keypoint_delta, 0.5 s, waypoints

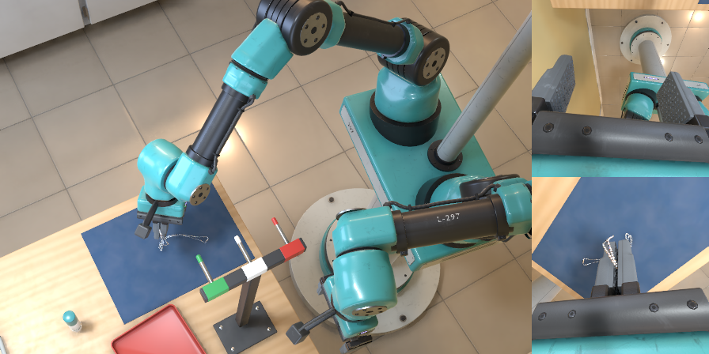R -101 1403 526, -4 92 -39, -99 1 13, 2. L 226 1124 276, 0 100 0, -34 0 94, 94. Camera 1525, 8 90 43, 100 -9 0

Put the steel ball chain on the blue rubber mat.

R476571487494506512503506512 L500500500500500500500500500
